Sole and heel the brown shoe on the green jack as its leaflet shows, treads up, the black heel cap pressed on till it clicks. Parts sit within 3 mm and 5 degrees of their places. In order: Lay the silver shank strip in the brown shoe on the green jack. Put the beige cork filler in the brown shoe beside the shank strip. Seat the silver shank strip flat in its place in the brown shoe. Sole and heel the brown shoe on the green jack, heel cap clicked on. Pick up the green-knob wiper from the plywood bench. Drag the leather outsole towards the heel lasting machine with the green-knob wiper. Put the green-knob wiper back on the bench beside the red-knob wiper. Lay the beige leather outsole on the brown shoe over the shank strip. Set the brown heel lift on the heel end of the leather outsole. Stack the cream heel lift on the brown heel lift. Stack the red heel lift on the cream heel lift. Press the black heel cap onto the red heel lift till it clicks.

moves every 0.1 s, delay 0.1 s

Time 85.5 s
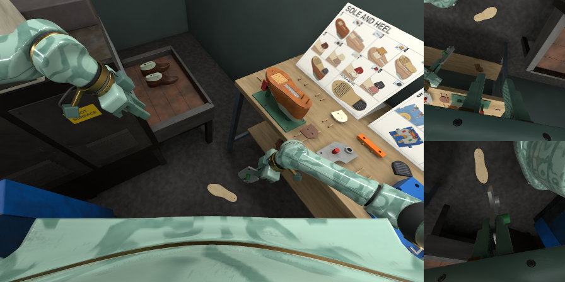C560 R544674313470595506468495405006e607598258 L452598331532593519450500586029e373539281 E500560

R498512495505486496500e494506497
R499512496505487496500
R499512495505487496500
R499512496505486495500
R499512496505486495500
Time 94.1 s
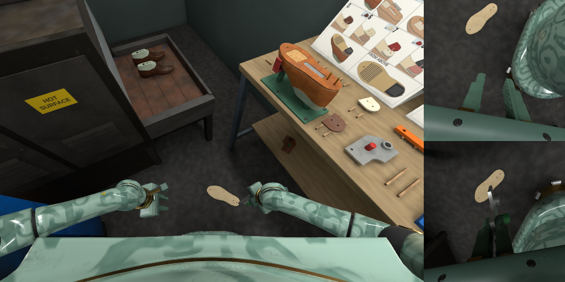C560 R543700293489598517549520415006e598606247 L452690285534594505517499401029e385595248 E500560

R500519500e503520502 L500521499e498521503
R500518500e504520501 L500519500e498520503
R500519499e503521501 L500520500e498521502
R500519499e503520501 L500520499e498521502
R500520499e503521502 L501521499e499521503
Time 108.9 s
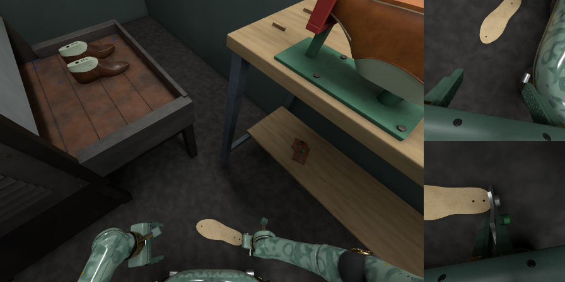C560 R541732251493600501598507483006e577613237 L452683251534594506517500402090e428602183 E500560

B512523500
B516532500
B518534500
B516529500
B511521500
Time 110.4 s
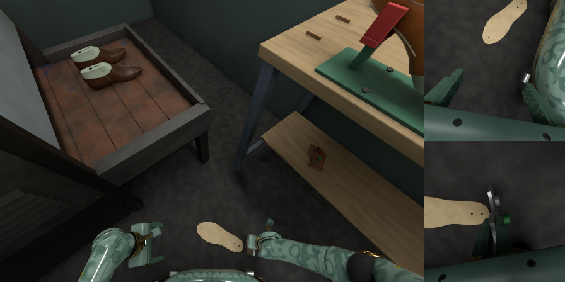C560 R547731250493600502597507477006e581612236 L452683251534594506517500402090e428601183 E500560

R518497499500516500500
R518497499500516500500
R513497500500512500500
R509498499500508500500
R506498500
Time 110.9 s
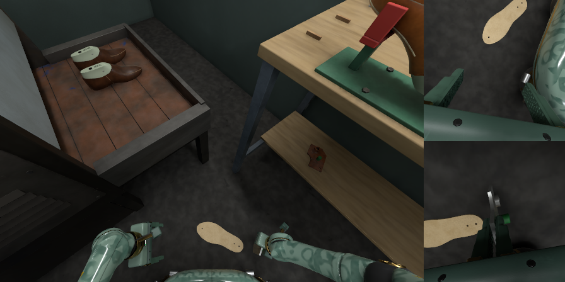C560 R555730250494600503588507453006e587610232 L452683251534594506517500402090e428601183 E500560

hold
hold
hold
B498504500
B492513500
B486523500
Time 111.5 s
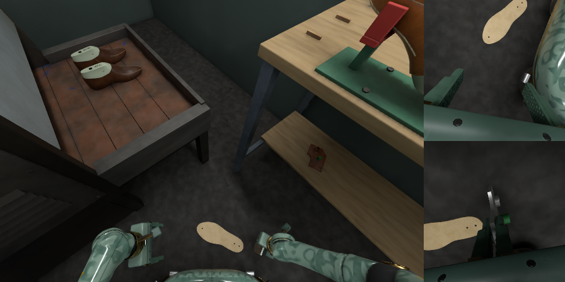C560 R556730250494600503587507450006e587610231 L452683251533594506517500402090e427601182 E500560

B483528500
B485525500
R500499500 B491515500
hold
hold
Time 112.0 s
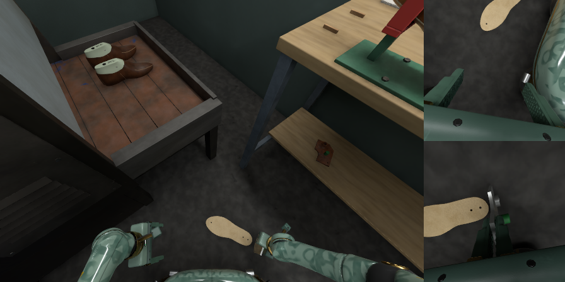C560 R557730250494600504587507450006e588610232 L452684251534594506517500402090e428602183 E500560

hold
R499499499
R497501497500498500500
R494501494500496500500
R490501491500495500500
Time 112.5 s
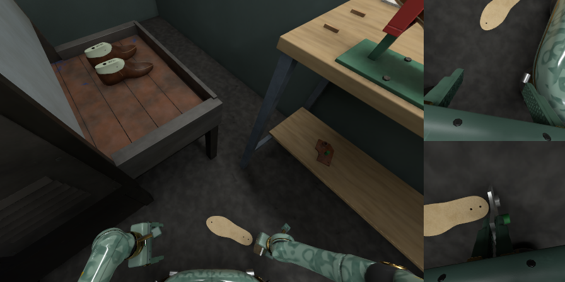C560 R556731249494600503587507452006e587610231 L452683251533594506517500402090e428601183 E500560

R488501490500495500500
R490500495500497500500
R492500500
R493499505
R494498508
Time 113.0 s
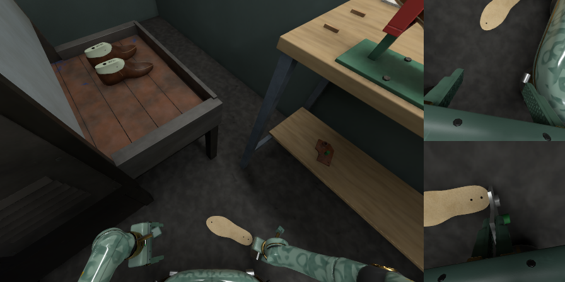C560 R551732246494600503590507457006e583612230 L452683251533594506517500402090e428601183 E500560

R495498510
R495499511500499501500
R495499511
R495498510
R495498510
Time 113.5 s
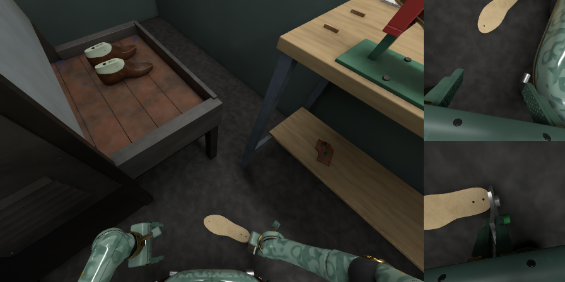C560 R548732251494600503591507458006e580612234 L452683251533594506517500402090e428601183 E500560

R496498510
R496499508
R497499506
R498498504
hold
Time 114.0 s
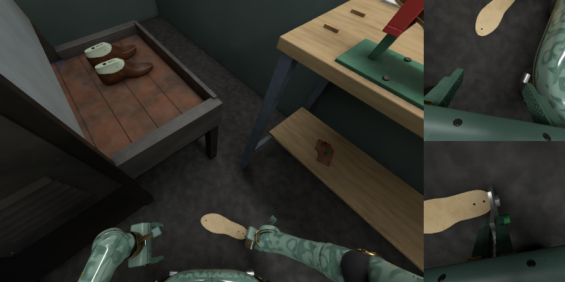C560 R546732256494600503591507458006e578612237 L452683251534594506517500402090e428601183 E500560

hold
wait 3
R501499499
hold
hold
hold
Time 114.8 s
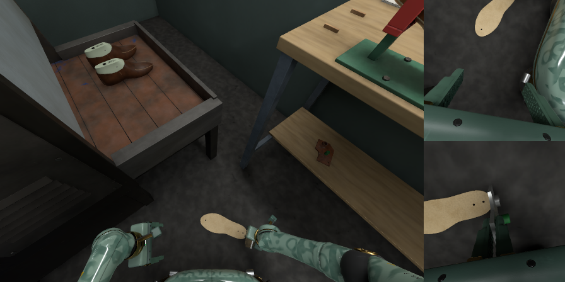C560 R546732256494600503591507458006e578612237 L452683251534594506517500402090e428601183 E500560

R502498496500504500500
R504497492500508500500
R506497489500509500500
R506497487500511500500
R507498486500513500500
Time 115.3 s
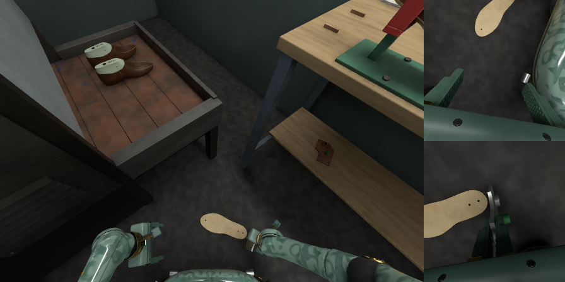C560 R548731252494600504585507448006e580612234 L452683251534594506517500402090e428601183 E500560

R506499486500513500500
R504499488500512500500
R503498490500510500500
R502498495500505500500
R501499498
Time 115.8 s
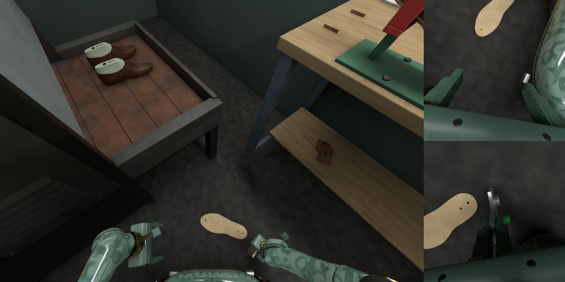C560 R550731246495600505572507431006e582612226 L452683251534594506517500402090e428601183 E500560

hold
hold
hold
B502502500
B507508500
B512515500
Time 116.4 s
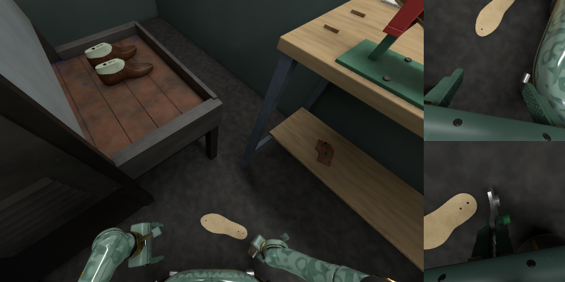C560 R550731246495600505572507431006e582612226 L452683251533594506517500402090e428602182 E500560

B515518500
B514516500
B508509500
B502501504
B500493516
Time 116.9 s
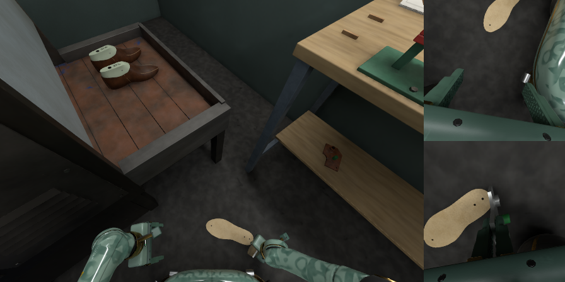C560 R551731246495600505572507430006e582612225 L452684251534594506517500402090e428601183 E500560

B501486532
B502480547
B501476557
B501472565
B502471568
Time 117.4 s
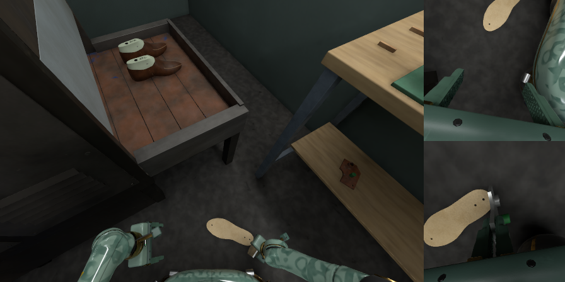C560 R551731246496600505572507430006e582612224 L452683251534594506517500402090e426601184 E500560

B502471567
B502474560
B501478551
B501483540
B501490524
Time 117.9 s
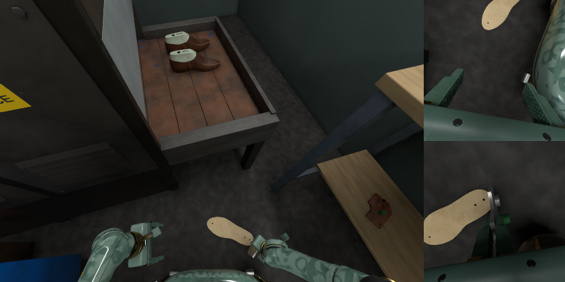C560 R550731246495600505572507431006e582612225 L452683251534594506517500402090e427601184 E500560

hold
hold
R499499498500504500500 B500500500
R498499497500509500500
R498499495500512500500
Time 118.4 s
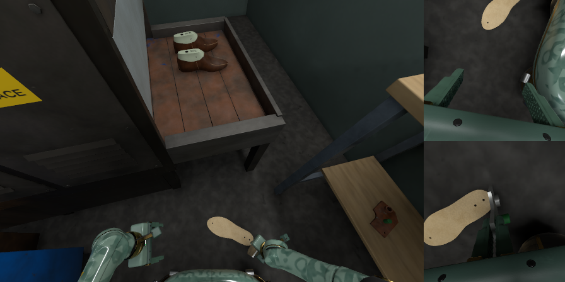C560 R550731246496600505568507427006e582612225 L452683251534594506517500402090e428601183 E500560

R497499495500513500500
R496499496500514500500
R495498497500514500500
R494498498500513500500
R495499498500510500500
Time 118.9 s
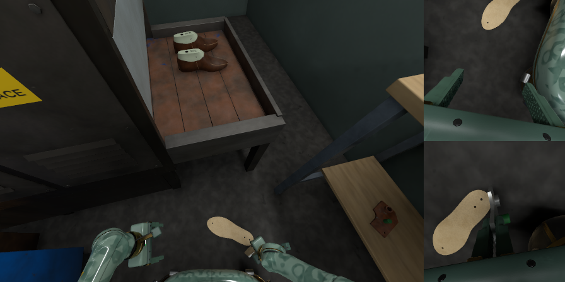C560 R548732244497600506547507412006e579613221 L452683251534594506517500402090e428601183 E500560

R498499499500506500500
hold
hold
B500499501
B502495510
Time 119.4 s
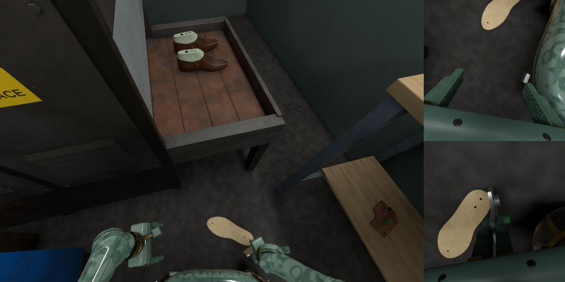C560 R547732243498600506540506409006e577613219 L452683251534594506517500402090e428601183 E500560

B505487526
B508479542
B510473554
B512470561
B512470561
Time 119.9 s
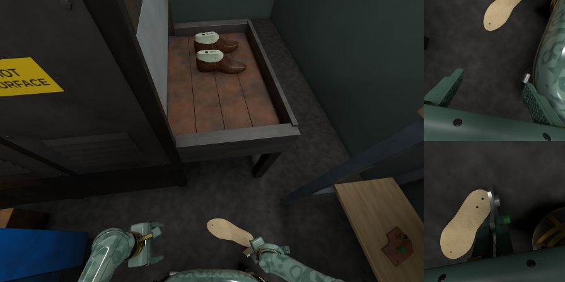C560 R547732243498600506541506409006e576613217 L452683251534594506517500402090e426601184 E500560

B511472556
B508477546
B505486529
hold
hold
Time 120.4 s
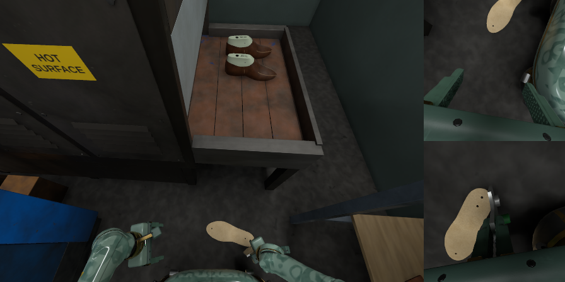C560 R547732243498600506541506409006e577613219 L452683251533594506517500402090e428601183 E500560

hold
hold
R504499499500495500500
R507498498500489501500
R507498499500487501500
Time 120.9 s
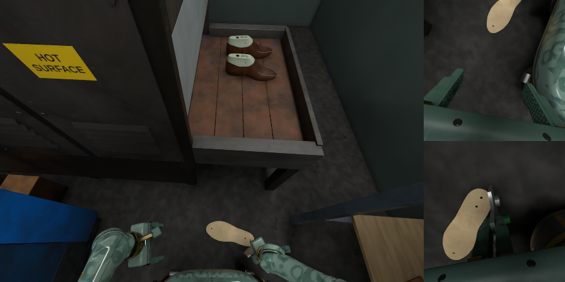C560 R548732243497600506546506411006e578613219 L452683251534594506517500402090e428601183 E500560

R506499502500488500500
R503499502500493500500
hold
hold
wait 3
R499499501
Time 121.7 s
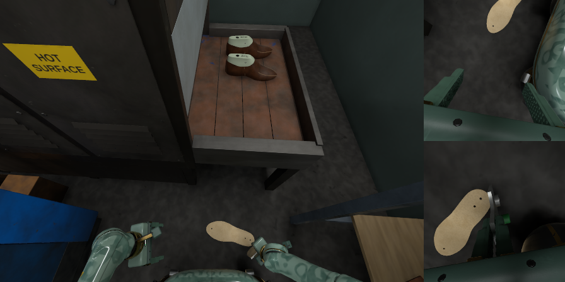C560 R550732243496600505557507418006e581612222 L452683251534594506517500402090e428601183 E500560

hold
hold
hold
B502499503
B507498509
B513496516
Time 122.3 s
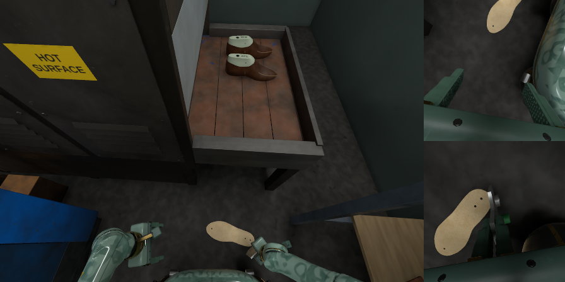C560 R550732244496600505557507418006e580612222 L452683251534594506517500402090e428602183 E500560

B518495522
B521494525
R500498500 B520494524
B517495521
B512497514
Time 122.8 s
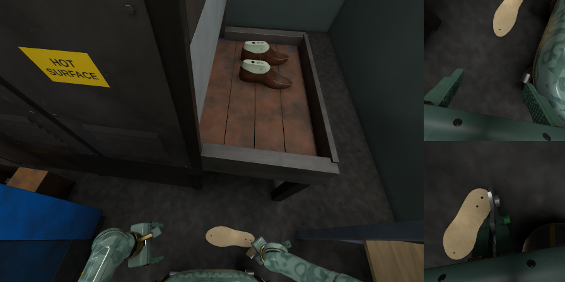C560 R550732243496600505557507418006e580612222 L452683251533594506517500402090e428601182 E500560

hold
hold
R500499500
R503499500500496500500
R505498499500492500500
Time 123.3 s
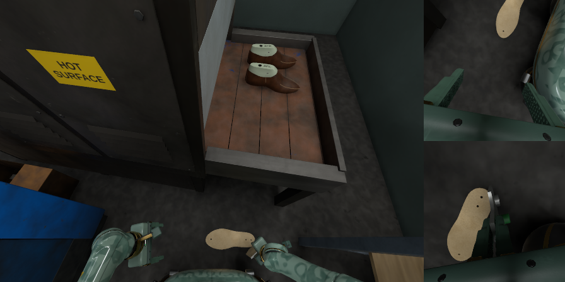C560 R550732243496600505557507418006e580612222 L452683251534594506517500402090e428601183 E500560

R506497500500489500500
R506498501500488500500
R505499502500489500500
R504499502500491500500
hold
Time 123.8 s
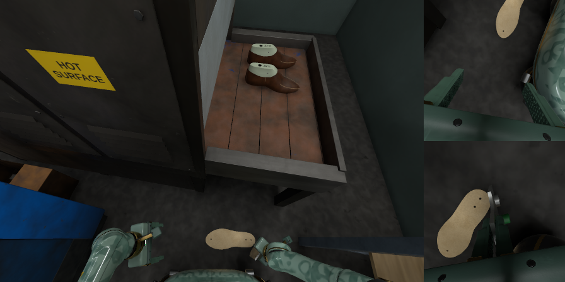C560 R553732244495600505572507431006e583612225 L452683251533594506517500402090e428601183 E500560

hold
R500498501
hold
hold
hold
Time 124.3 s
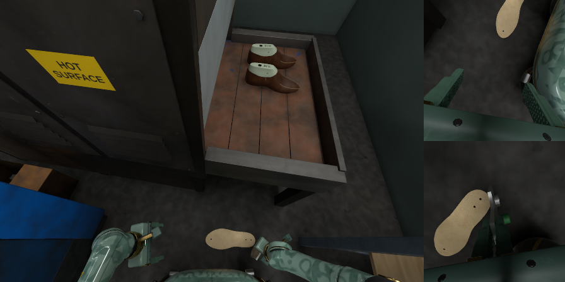C560 R554732244495600504575506434006e584611226 L452683251534594506517500402090e428601183 E500560

B501498505
B502494519
B502489536
B503484549
R499499500501499501500 B505482556
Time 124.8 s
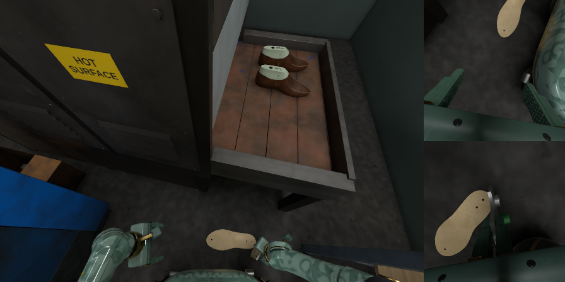C560 R554732244496600504575506434006e584611226 L452683251534594506517500402090e428601183 E500560

B505483555
B504486546
B502490531
R500498500 B501495514
hold
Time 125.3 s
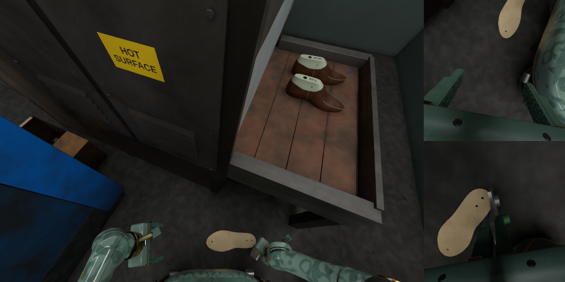C560 R553732244495600505575507435006e584611225 L452683251534594506517500402090e427601183 E500560

hold
hold
R502499500500494500500
R505499501500488500500
R507498502500485500500
R507498502500484500500
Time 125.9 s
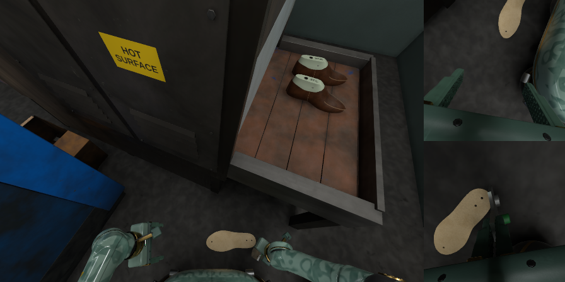C560 R554732244494600504581507442006e585611227 L452683251533594506517500402090e428601183 E500560

R506498503500483500500
R504498503499483500500
R503499504500484500500
R502499504500487500500
R501499502500492500500
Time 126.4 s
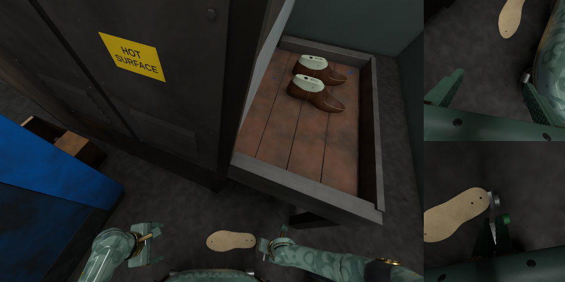C560 R557732246494600502595507470006e587610233 L452683251533594506517500402090e428601183 E500560

hold
R500498500
hold
hold
B500499502
B497495511
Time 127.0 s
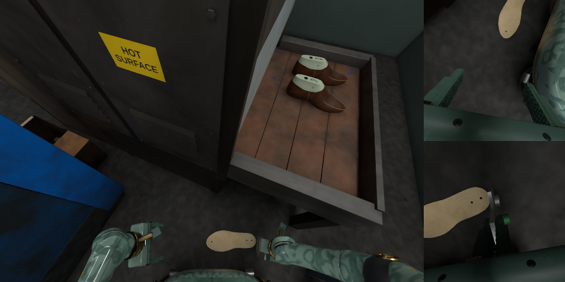C560 R557732247494600502597507477006e587610235 L452683251534594506517500402090e428601183 E500560

B492486528
B488478543
B485473553
B485472555
B486475549
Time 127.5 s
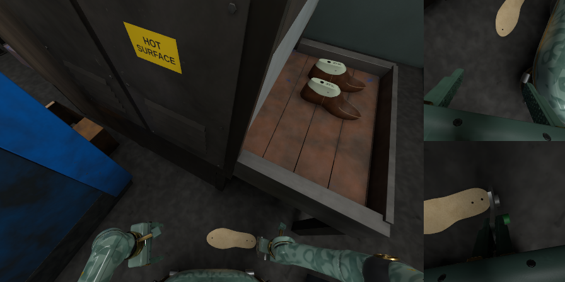C560 R558732246494600502597507477006e587610235 L452683251534594506517500402090e428601183 E500560

B490483534
B495492517
B501506504
B506522499
B509536499
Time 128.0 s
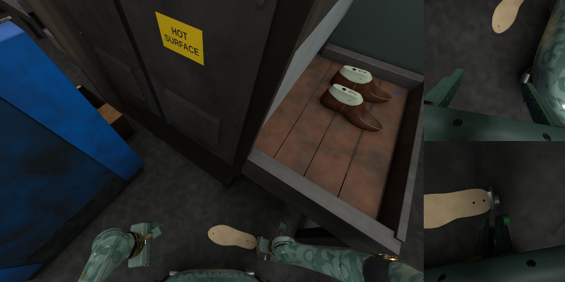C560 R557732247493600502597507477006e586610235 L451683251533594506517500402090e427601183 E500560

B510544499
B510543499
B509535500
B506521500
hold
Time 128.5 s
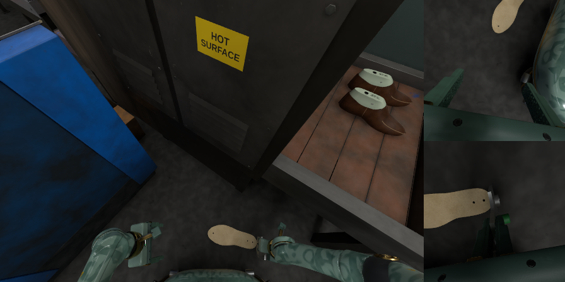C560 R558732246494600502597506477006e587610235 L452684251534594506517500402090e428601183 E500560

hold
hold
hold
R500499498500505500500
R500499496500511500500
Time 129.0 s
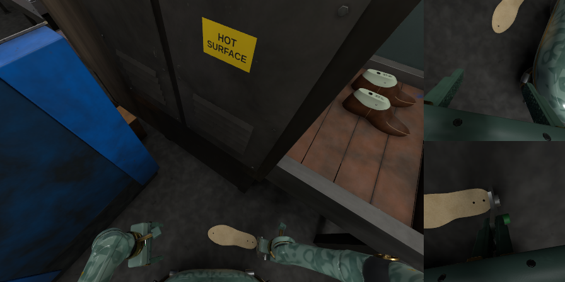C560 R558732247494600502597507477006e587610235 L452684251534594506517500402090e428601183 E500560

R499498495500515500500
R498498496500516500500
R498498495500515500500
R497498496500512500500
R497499498500507500500
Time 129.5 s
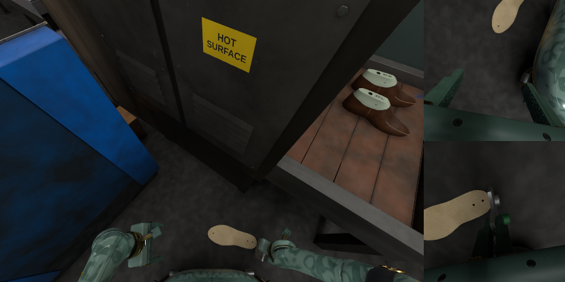C560 R557732244494600504588507452006e587610229 L452683251534594506517500402090e428601183 E500560

hold
hold
hold
B498498504
B494491517
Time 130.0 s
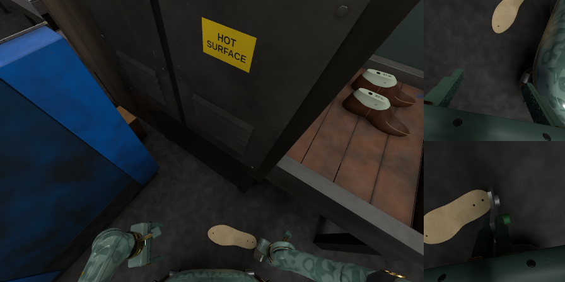C560 R556732244495600504584507447006e586611228 L452683251534594506517500402090e428601183 E500560

B489483534
B484475549
B481470558
B480468563
B481469560
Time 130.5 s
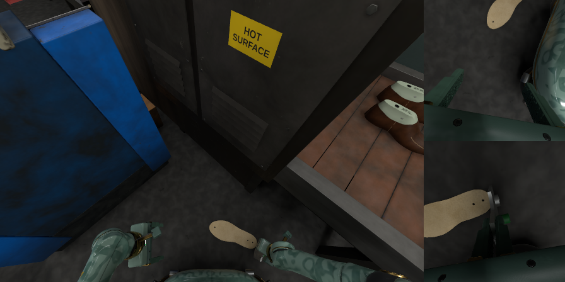C560 R556732244495600504585507447006e585611227 L452683251534594506517500402090e426602186 E500560

B483473553
B487480539
B492489522
B499499507
B506509502
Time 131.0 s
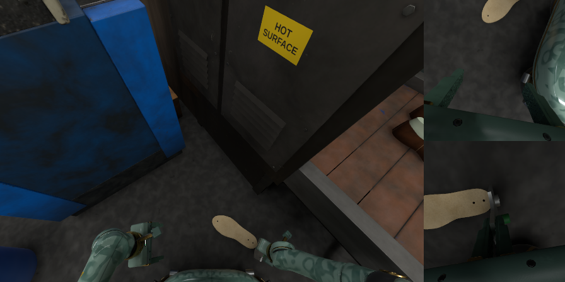C560 R556732244495600504585507447006e586611228 L452683251533594506517500402090e427601183 E500560

B513519502
B518528503
R500498500500501501500 B522534504
R500498500 B525538505
R500499500500500500500 B526539506
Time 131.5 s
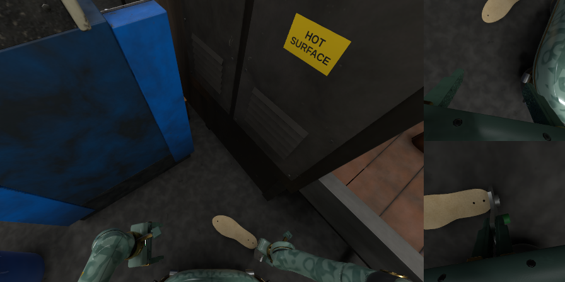C560 R556732244494600504584507446006e588611226 L452683251533594506517500402090e430602181 E500560

B524536505
R500498500 B521531504
B516524504
B510515502
hold
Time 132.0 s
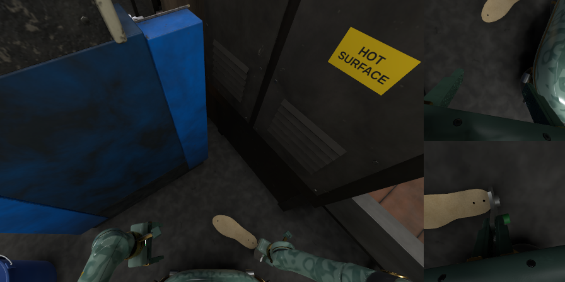C560 R557732243495600504584506446006e587611227 L452684251534594506517500402090e429601182 E500560

hold
hold
hold
R499499498500504500500
R499499497500508500500
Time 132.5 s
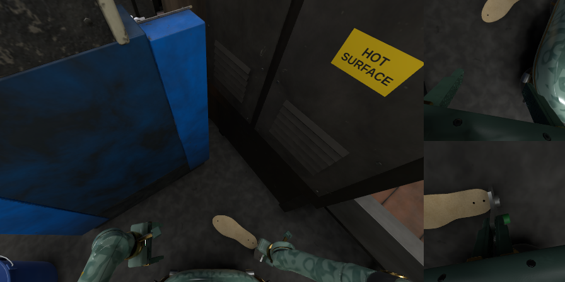C560 R556732244494600504584507446006e586611228 L452683251534594506517500402090e428601183 E500560

R499498496500511500500
R498497495500513500500
R496498495500514500500
R495499496500513500500
R496499498500511500500
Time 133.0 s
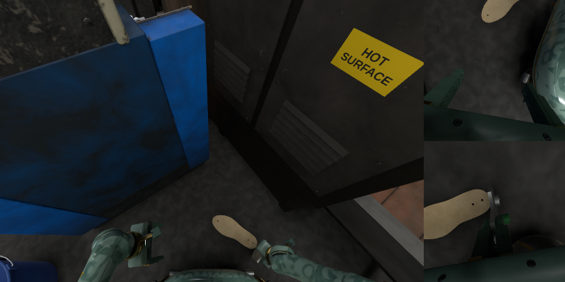C560 R555732241496600505569507428006e585611223 L452683251534594506517500402090e428601183 E500560

R496499498500509500500
R498498499500506500500
hold
hold
hold
B499498504
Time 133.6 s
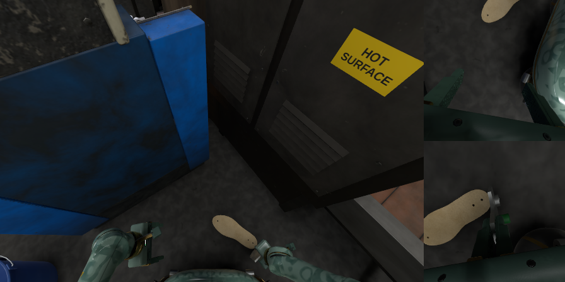C560 R554732241496600505560506420006e583611221 L452683251534594506517500402090e428601183 E500560

B495492516
B489484533
B484476548
B481470558
B480467564
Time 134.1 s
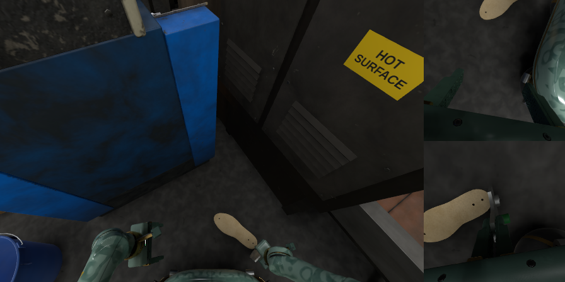C560 R554732241496600505560506420006e583611221 L452684251534594506517500402090e428601183 E500560

B480467564
B482470558
B484475549
B489483534
B494491518
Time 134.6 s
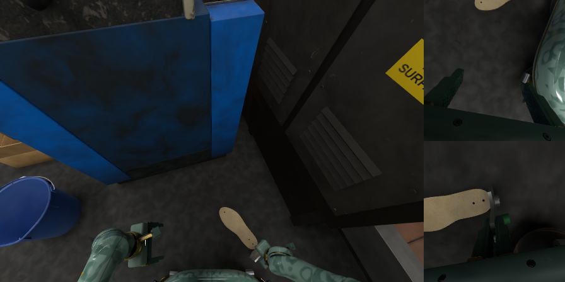C560 R554732241496600505560507420006e583611221 L452683251533594506517500402090e427601183 E500560

B500499505
B506505501
B512509501
R499499500 B517512501
B522515502
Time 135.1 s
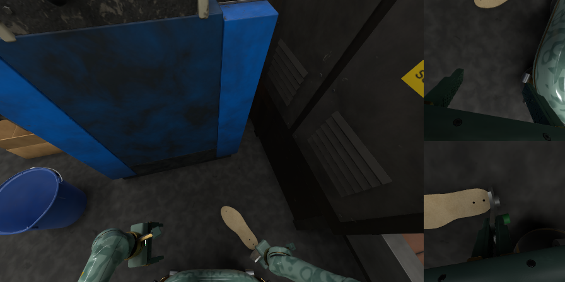C560 R554732241496600505560506420006e583611221 L452683251533594506517500402090e428602183 E500560

B525517503
B526519503
B527519503
B527519503
B525517503
